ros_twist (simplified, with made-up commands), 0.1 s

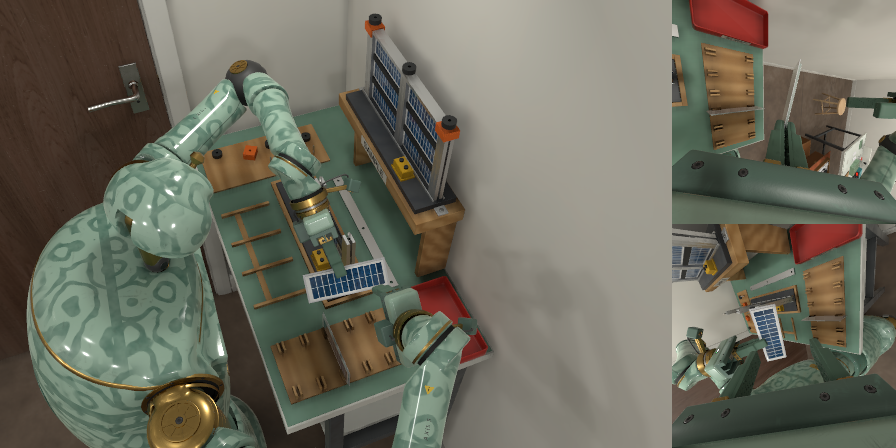R 433 -141 326, -3 70 -71, 4 -71 -70, 69. L 399 -3 275, 19 -64 -74, -16 -77 62, 2. Base. Camera 176 -625 1259, 20 58 -79, 95 -32 1

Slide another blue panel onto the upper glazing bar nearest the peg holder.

right_twist: {linear: {x: 0.000, y: 0.000, z: 0.000}, angular: {x: 0.00, y: 0.00, z: 0.00}}
right_gripper: {position: 0.069}
left_twist: {linear: {x: 0.026, y: 0.175, z: -0.004}, angular: {x: 0.35, y: -0.29, z: -0.51}}
left_gripper: {position: 0.000}
cmd_vel: {linear: {x: 0.000, y: 0.000}, angular: {z: 0.00}}
